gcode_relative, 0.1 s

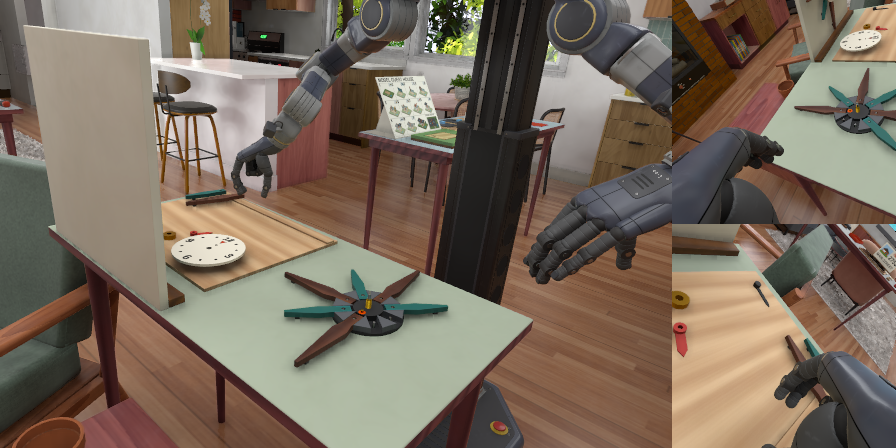R 328 -377 859, 0 0 -100, 40 -92 0, 43, tips 15 18 125, 23 76 126, 7 76 126, -10 40 66, -22 39 59. L 420 370 985, -17 -20 -97, -77 64 0, 96, tips 15 12 123, 21 -106 124, 4 -106 125, -13 -107 122, -28 -104 102. Base. Camera 1006 496 1217, -70 -62 -37, -68 73 6

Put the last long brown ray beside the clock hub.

T1 G91 G1 X-3.2 Y-28.8 Z-0.4 A0.1 B0.3 C-6.6 S43.5
